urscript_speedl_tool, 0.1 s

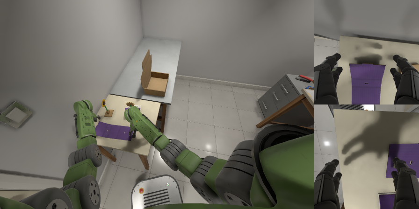R -123 808 348, 5 100 -1, -99 5 12, 126, tips 18 -74 147, 18 72 148, -18 72 148, -18 -74 147. L -471 783 389, -22 98 3, 12 0 99, 125, tips 18 71 147, 18 -70 147, -18 -70 147, -18 70 147. Base. Camera 849, 0 80 60, 100 0 0

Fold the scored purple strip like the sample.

speedl(in_tool([0.000, 0.000, 0.000, 0.00, 0.00, 0.00]), a=5) # right
rq_move(0) # right
set_thumb([0.000, 0.000, 0.000]) # right
set_index([0.000, 0.000, 0.000]) # right
set_middle([0.000, 0.000, 0.000]) # right
set_ring([0.000, 0.000, 0.000]) # right
speedl(in_tool([0.000, 0.000, 0.000, 0.00, 0.00, 0.00]), a=5) # left
rq_move(3) # left
set_thumb([0.000, 0.000, 0.000]) # left
set_index([0.000, 0.000, 0.000]) # left
set_middle([0.000, 0.000, 0.000]) # left
set_ring([0.000, 0.000, 0.000]) # left
set_base([0.000, 0.000, 0.00])
